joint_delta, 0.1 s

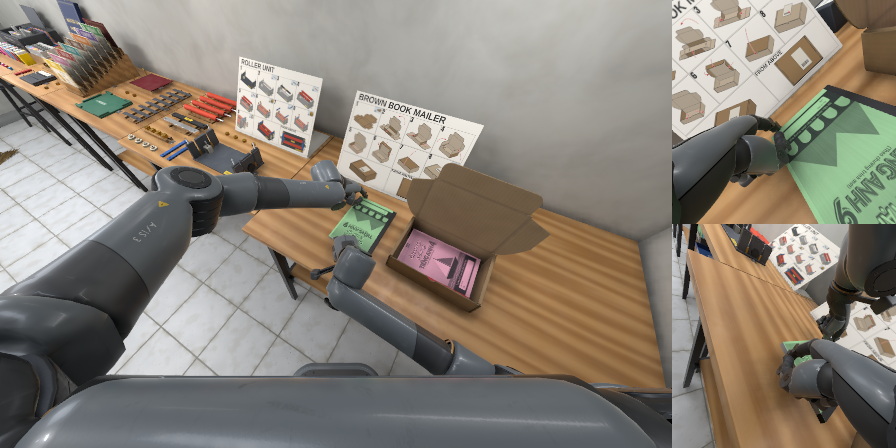R joints 4 19 -54 109 -19 -73 56, 450 -19 8, 4 -2 -100, 100 8 4, 0, tips 35 78 95, 29 107 122, 6 40 65, -13 37 60. L joints 73 21 -100 62 71 -25 31, 661 -53 10, -5 1 -100, -75 66 4, 0, tips 35 -78 94, 31 -120 117, 6 -40 65, -13 -37 59. Torso joints 700. Base. Head 0 54. Camera 123 -1 645, 59 0 -81, 0 -100 0

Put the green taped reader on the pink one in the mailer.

R481500496510477490517500t500500500i501507497m500500500r500499501 L485562501560447505549500t500500500i498514506m500500500r500500501 B500500500
